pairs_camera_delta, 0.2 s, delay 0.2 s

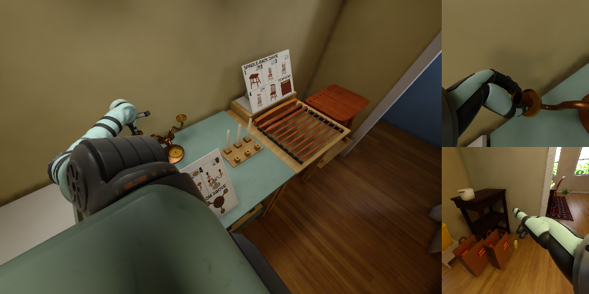R 648 655 34, 57 5 82, 65 58 -49, 0, tips 54 81 67, 19 68 88, 4 70 94. L -418 -81 830, 1 65 76, 67 56 -49, 24, tips 13 -21 104, 20 -57 105, 6 -57 106. Base. Head 54 50. Camera 786, 0 -64 -77

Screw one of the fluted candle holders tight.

R: position x=+0 y=+0 z=+0 thumb thumb_x=+0 thumb_y=+0 thumb_z=+0 index index_x=+0 index_y=+0 index_z=+0 middle middle_x=+0 middle_y=+0 middle_z=+0 | L: position x=+0 y=+0 z=-1 rotation rx=+0.6 ry=+30.0 rz=+35.0 grip=-15 thumb thumb_x=+0 thumb_y=-8 thumb_z=-2 index index_x=+0 index_y=+4 index_z=-1 middle middle_x=+0 middle_y=+5 middle_z=-2 | base forward=+0 left=+0 turn_left=+0.0 | head pan=-0.1 tilt=+0.0
